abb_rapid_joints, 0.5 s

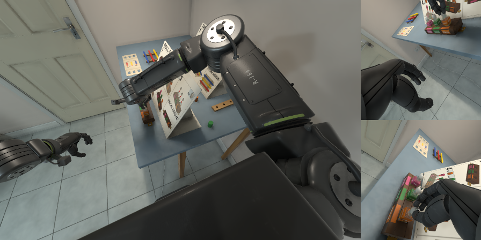R joints 105 11 -121 95 63 -69 110, 557 -12 95, 1 0 -100, 96 -26 1, 6, tips 13 29 103, 20 48 105, 5 49 105, -8 34 52, -18 34 47. L joints 107 78 -124 135 51 -49 52, 422 242 99, 0 0 -100, -94 33 0, 36, tips 13 -15 104, 20 -63 105, 6 -63 105, -8 -34 55, -18 -32 50. Torso joints 721. Base. Camera 118 -26 541, 53 -22 -82, -38 -92 0
T_ROB_R: MoveAbsJ [104.8,11.1,-121.1,95.0,63.0,-68.6,109.5], vmax, fine, tool0;
T_ROB_R: g_MoveTo 6.4;
T_ROB_R: Set_thumb [12.8,29.4,103.2];
T_ROB_R: Set_index [20.0,47.8,105.0];
T_ROB_R: Set_middle [4.9,49.0,104.9];
T_ROB_R: Set_ring [-8.4,34.2,51.7];
T_ROB_R: Set_little [-18.0,33.6,46.8];
T_ROB_L: MoveAbsJ [107.3,78.3,-123.6,135.2,51.3,-48.9,51.7], vmax, fine, tool0;
T_ROB_L: g_MoveTo 35.8;
T_ROB_L: Set_thumb [12.6,-15.0,104.3];
T_ROB_L: Set_index [20.0,-63.5,105.3];
T_ROB_L: Set_middle [5.7,-63.4,105.3];
T_ROB_L: Set_ring [-8.3,-33.9,55.3];
T_ROB_L: Set_little [-17.9,-32.5,49.8];
Set_torso [720.8];
Set_base [0.0,0.0,0.0];

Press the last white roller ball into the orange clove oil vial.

T_ROB_R: MoveAbsJ [108.6,12.0,-119.9,96.7,66.9,-69.7,107.5], vmax, fine, tool0;
T_ROB_R: g_MoveTo 10.1;
T_ROB_R: Set_thumb [12.8,28.5,103.2];
T_ROB_R: Set_index [20.0,51.6,105.0];
T_ROB_R: Set_middle [4.9,51.8,104.9];
T_ROB_R: Set_ring [-8.4,34.2,52.9];
T_ROB_R: Set_little [-18.0,33.6,47.7];
T_ROB_L: MoveAbsJ [107.7,78.6,-123.4,135.6,51.7,-49.3,51.4], vmax, fine, tool0;
T_ROB_L: g_MoveTo 35.6;
T_ROB_L: Set_thumb [12.7,-14.6,104.3];
T_ROB_L: Set_ring [-8.3,-34.0,55.3];
T_ROB_L: Set_little [-17.3,-32.3,49.5];
Set_torso [718.8];
